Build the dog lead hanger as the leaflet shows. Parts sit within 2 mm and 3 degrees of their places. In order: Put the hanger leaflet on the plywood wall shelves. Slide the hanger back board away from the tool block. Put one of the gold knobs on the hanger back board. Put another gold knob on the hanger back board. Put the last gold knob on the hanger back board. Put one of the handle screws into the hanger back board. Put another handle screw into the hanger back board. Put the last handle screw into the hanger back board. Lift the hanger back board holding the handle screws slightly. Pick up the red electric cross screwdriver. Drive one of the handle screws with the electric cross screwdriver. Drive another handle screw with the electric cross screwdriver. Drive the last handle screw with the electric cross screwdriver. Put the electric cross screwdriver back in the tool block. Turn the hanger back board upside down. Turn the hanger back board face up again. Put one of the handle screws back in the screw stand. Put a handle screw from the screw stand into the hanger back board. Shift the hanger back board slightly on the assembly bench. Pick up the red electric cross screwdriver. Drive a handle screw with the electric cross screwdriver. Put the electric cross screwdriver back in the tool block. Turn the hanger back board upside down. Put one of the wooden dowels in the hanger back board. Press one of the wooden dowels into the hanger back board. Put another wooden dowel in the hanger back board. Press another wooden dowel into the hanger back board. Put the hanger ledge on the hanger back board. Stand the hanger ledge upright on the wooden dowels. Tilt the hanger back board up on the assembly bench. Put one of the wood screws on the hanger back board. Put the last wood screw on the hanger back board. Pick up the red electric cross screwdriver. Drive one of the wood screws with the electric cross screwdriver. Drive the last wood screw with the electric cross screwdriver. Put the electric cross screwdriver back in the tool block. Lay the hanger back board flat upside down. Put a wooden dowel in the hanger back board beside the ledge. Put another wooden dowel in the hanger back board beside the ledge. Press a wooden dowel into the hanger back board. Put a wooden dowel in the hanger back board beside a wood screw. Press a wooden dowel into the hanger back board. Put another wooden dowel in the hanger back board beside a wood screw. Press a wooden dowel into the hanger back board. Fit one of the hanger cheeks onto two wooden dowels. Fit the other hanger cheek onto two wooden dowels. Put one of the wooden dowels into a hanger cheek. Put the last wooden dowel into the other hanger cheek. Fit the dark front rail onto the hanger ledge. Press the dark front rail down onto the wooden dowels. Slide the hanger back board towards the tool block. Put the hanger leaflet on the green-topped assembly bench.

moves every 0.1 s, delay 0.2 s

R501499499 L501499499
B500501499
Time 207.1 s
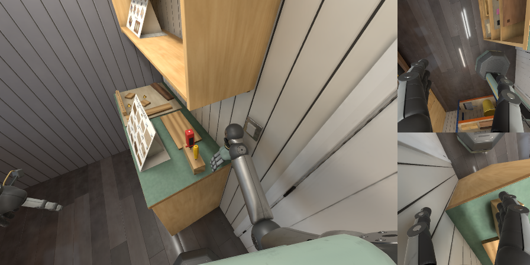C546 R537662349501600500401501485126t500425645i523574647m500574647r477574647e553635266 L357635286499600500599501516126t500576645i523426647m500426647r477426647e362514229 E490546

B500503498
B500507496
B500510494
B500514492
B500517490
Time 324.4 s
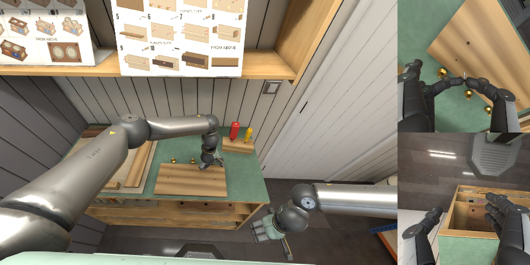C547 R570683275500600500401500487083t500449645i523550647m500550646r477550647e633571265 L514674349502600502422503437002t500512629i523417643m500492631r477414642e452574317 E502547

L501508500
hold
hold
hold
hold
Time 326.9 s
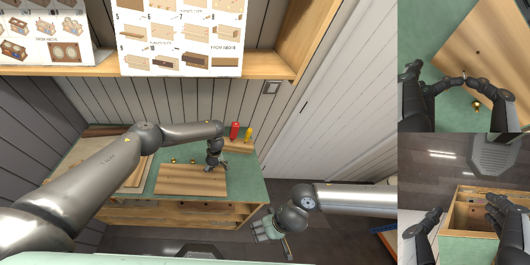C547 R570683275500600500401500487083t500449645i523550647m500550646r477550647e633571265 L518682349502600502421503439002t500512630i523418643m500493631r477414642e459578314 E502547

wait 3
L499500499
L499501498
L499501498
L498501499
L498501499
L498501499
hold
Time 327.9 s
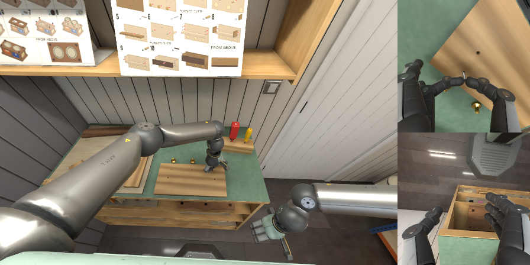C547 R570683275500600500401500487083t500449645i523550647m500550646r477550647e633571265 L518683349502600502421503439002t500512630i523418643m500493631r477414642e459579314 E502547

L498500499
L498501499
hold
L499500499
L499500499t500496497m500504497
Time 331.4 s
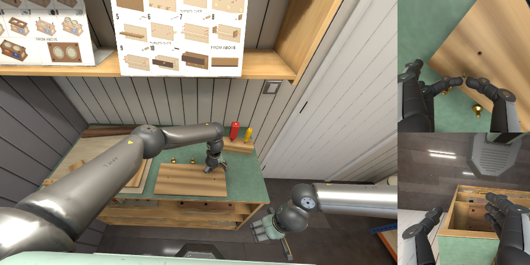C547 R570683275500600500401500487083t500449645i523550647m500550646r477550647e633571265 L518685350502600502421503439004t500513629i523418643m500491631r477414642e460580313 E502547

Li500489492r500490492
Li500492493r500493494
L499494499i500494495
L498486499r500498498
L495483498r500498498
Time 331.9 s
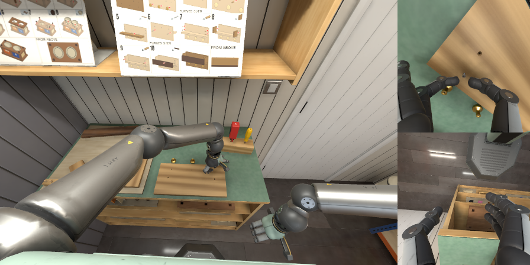C547 R570683275500600500401500487083t500449645i523550647m500550646r477550647e633571265 L518685350502600502421503439015t500517629i523400631m500484631r477400631e460580313 E502547

L490486497500499500500i500499499
L485491496500497499500e483493506
L477494496500496500500
L468497494500495500500
L458498492500493500500
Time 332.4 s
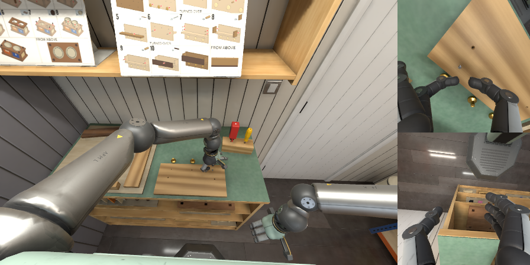C547 R570683275500600500401500487083t500449645i523550647m500550646r477550647e633571265 L515679349503600502422504437015t500517629i523398629m500484631r477397629e453577316 E502547

L449497490500491500500
L446497490500491500500
L443497490500490500500
L445497490499490500500e448495490
L443497490499490500500e450493488
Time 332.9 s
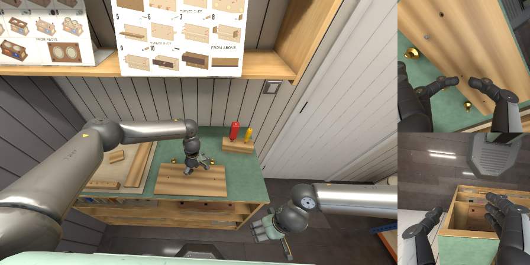C547 R571683275500600500401500487083t500449645i523550647m500550646r477550647e633571265 L489678345502600503433504426015t500517629i523397629m500484631r477397629e429577317 E502547

L444496490500490500500e451494484
L444497490500489500500e453495481
L443497490500489500500
L445497490499489500500
L445497490499489500500
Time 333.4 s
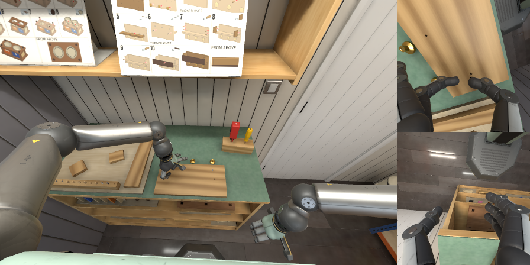C547 R571683275500600500401500487083t500449645i523550647m500550646r477550647e634570265 L459676340502600503449504414015t500517629i523397629m500484631r477397629e401573309 E502547

L444497490500489500500
L443497490500489500500e465489471
L445497490500490500500
L445496490500490500500
L444497489500490500500
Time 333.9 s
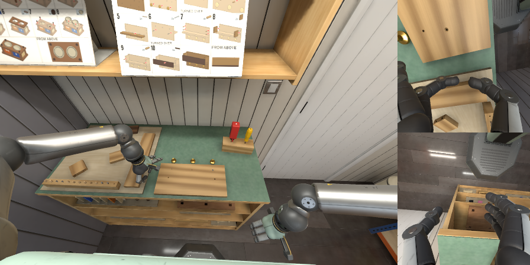C547 R571683275500600500401500487083t500449645i523550647m500550646r477550647e634571265 L429675335502600503467504406015t500517629i523397629m500484631r477397629e379570294 E502547

L445497490500491500500
L445497490500491500500
L446496490500491500500
L449497491500491501500
L455498492500492500500
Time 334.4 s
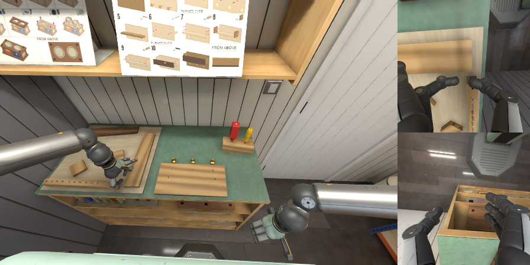C547 R571683275500600500401500487083t500449645i523550647m500550646r477550647e634571265 L400673330501600504484504401015t500517629i523397629m500484631r477397629e365565276 E502547

L468501494500495500500
L482507496500497500500e499499498
L493509498e501501502
L498504499e501500502
hold
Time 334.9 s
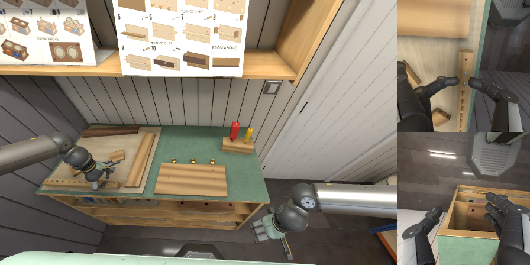C547 R571683275500600500401500487083t500449645i523550647m500550646r477550647e634571265 L381675328501600503495503400015t500517629i523397629m500484631r477397629e360563267 E502547

hold
hold
hold
hold
hold
hold
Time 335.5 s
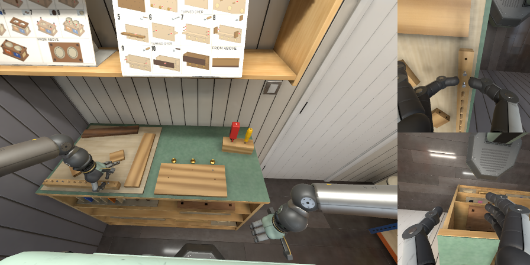C547 R571683275500600500401500487083t500449645i523550647m500550646r477550647e634571265 L381676327501600504495504400015t500517629i523397629m500484631r477397629e360563267 E502547

hold
hold
hold
L502499499
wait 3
L502503499500500501500
L503506499
L503508499
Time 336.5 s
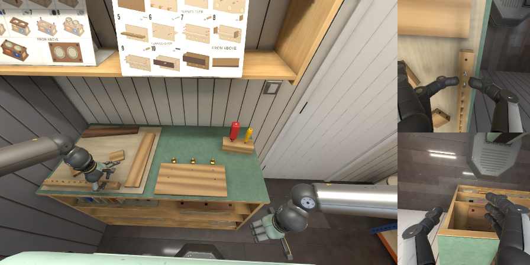C547 R571683275500600500401500487083t500449645i523550647m500550646r477550647e634571265 L381676327501600504495504400015t500517629i523397629m500484631r477397629e360563267 E502547

L501507499
L500504499
hold
hold
hold
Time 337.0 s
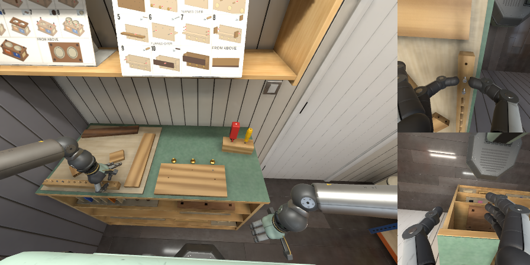C547 R571683275500600500401500487083t500449645i523550647m500550646r477550647e634571265 L382679327500600503495503400015t500517629i523397629m500484631r477397629e361564269 E502547

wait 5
Lt500496500m500503500
Lt500495500m500505500
Lt500495500m500505500
Lt500496500m500505500
Lt500496500m500505500
Lt500496500m500505500
Lt500501500m500505500
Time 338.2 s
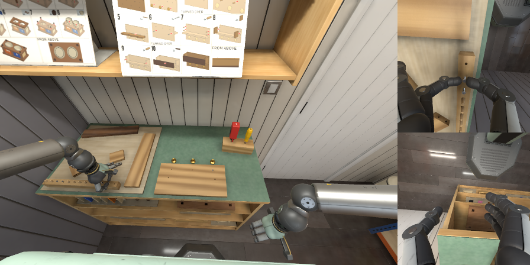C547 R571683275500600500401500487083t500449645i523550647m500550646r477550647e634571265 L382679328500600503495503400006t500513629i523397629m500489631r477397629e361564269 E502547

L500499499t500500498i500501501m500503498r500501501
Lt500498497i500505504m500505496r500506505
Li500506505
Lt500495498i500506505r500506505
Lt500496499i500506505m500504498r500506505
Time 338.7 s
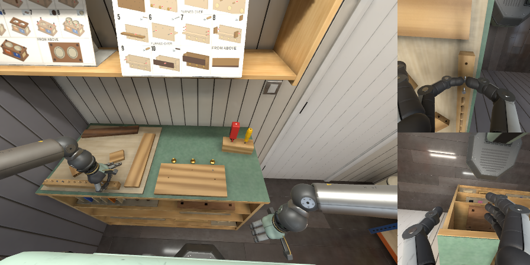C547 R571683275500600500401500487083t500449645i523550647m500550646r477550647e634571265 L382679328500600503495503400002t500512629i523399630m500493631r477399630e361564269 E502547

Lt500497499i500506505m500503499r500506505
L500497499i500507505r500506504
L500496499i500504502m500504498r500502501
L501496499i500501500
L501496499i500500499r500501500
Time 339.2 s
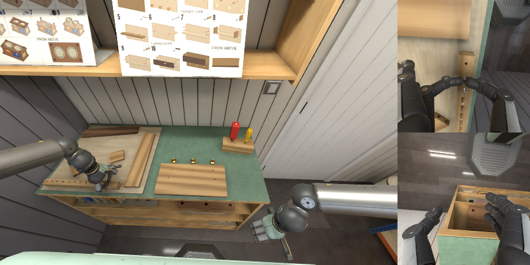C547 R571683275500600500401500487083t500449645i523550647m500550646r477550647e634571265 L382679328500600503495503400002t500511629i523408638m500492631r477408638e361564268 E502547

L500497499
hold
hold
hold
hold
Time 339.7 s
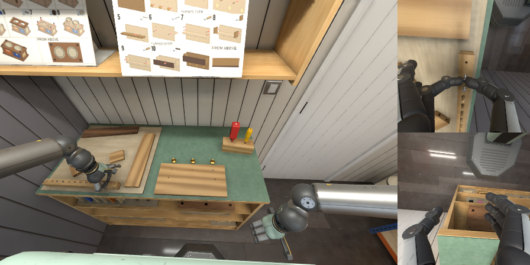C547 R571683275500600500401500487083t500449645i523550647m500550646r477550647e634571265 L382678328500600504495504400002t500511629i523410638m500492631r477410638e360564268 E502547

hold
hold
hold
hold
L501489499
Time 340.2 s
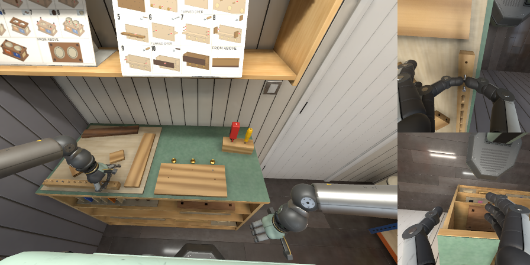C547 R571683275500600500401500487083t500449645i523550647m500550646r477550647e634571265 L382678328500600503495503400002t500511629i523410638m500492631r477410639e360564268 E502547

L501479499
L501477499
L502481499
L505486500
L510490502500501501500
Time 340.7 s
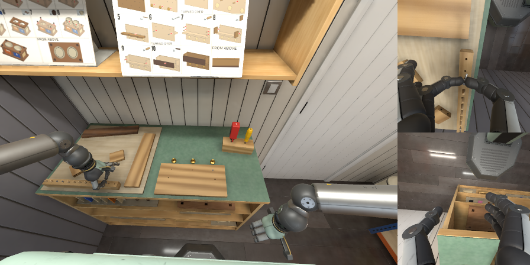C547 R571683275500600500401500487083t500449645i523550647m500550646r477550647e634571265 L382672328500600504495504400001t500511629i523410638m500492631r477410639e359562266 E502547

L519493504500503501500
L527495507500504500500
L536495508500506500500
L544495510500508500500e513502527
L550499511500509500500e518505533
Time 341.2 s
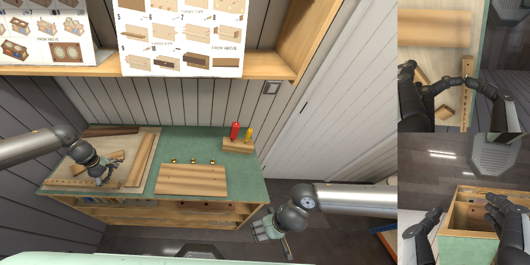C547 R571683275500600500401500487083t500449645i523550647m500550646r477550647e634571265 L390667330500600504491504400001t500511629i523410638m500492631r477410638e360561269 E502547

L553504510500510500500e522509535
L553507509499511500500e525508536
L554507509500511500500
L553505510500510500500
L553505510500510500500
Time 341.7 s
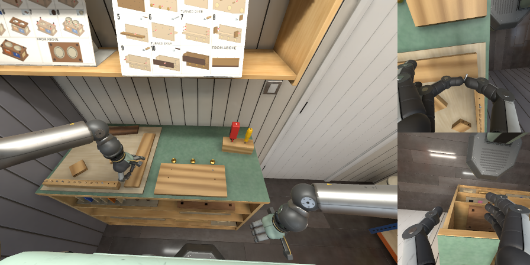C547 R571683275500600500401500487083t500449645i523550647m500550646r477550647e634571265 L416668335500600503474503403001t500511629i523410638m500492631r477410638e370564285 E502547

L552504510500510500500
L553504511501510499500
L553504511501510499500e542508529
L551505510500510500500e544505527
L553504511500510500500e547505525
